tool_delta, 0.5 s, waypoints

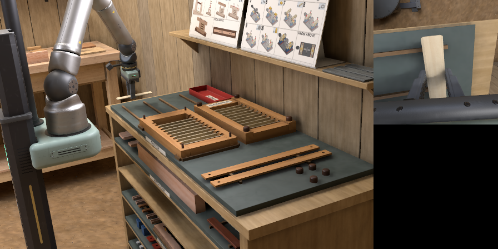R -292 560 2088, -5 99 12, -41 -13 90, 32. Base. Camera 640, -3 33 94, 100 8 0

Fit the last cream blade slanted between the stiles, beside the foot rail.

R490392451531500500490
